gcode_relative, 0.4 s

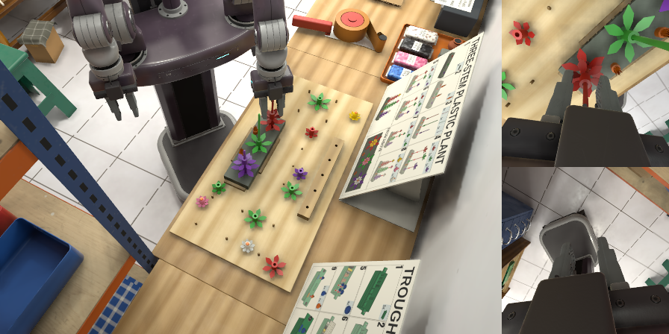R 270 -239 135, 14 -3 -99, -19 -98 0, 32. L 400 101 96, 14 -2 -99, -25 -97 -1, 32. Camera 937 -208 873, -46 21 -87, 43 90 -1

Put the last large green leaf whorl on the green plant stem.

T1 G91 G1 X0.4 Y0.0 Z-0.2
T2 G91 G1 X-8.7 Y2.5 Z4.7 A-0.7 B-1.8 C4.8 S31.8
